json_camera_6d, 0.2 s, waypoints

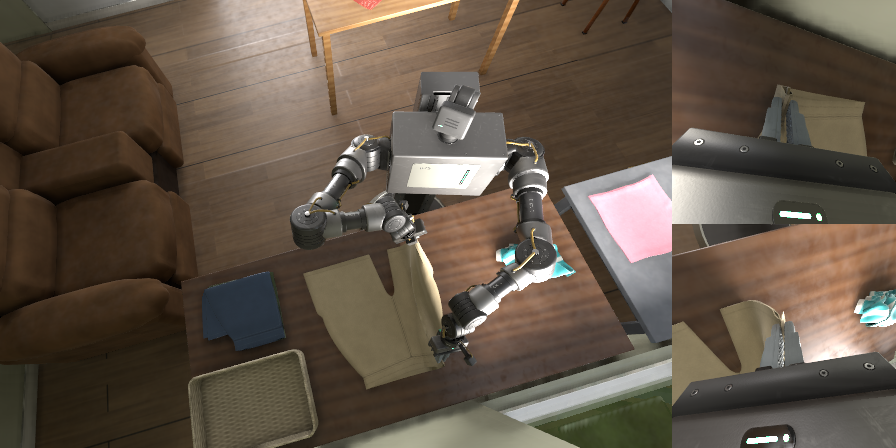R 284 42 1224, 43 19 88, 87 -35 -35, 4. L 355 455 1145, -4 76 65, -97 13 -22, 8. Base. Camera 1367, -7 -35 -93
{"right": {"position": [0.284, 0.042, 1.224], "rotation": [-0.241, -0.919, 0.312, 0.871, -0.346, -0.348], "gripper": 0.004}, "left": {"position": [0.355, 0.455, 1.145], "rotation": [0.251, 0.642, -0.725, -0.967, 0.132, -0.218], "gripper": 0.008}, "base": [0.000, 0.000, 0.000]}

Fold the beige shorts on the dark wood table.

{"right": {"position": [0.259, 0.042, 1.206], "rotation": [-0.241, -0.912, 0.332, 0.852, -0.363, -0.377], "gripper": 0.000}, "left": {"position": [0.340, 0.454, 1.135], "rotation": [0.251, 0.621, -0.743, -0.966, 0.113, -0.231], "gripper": 0.005}, "base": [0.000, 0.000, 0.000]}
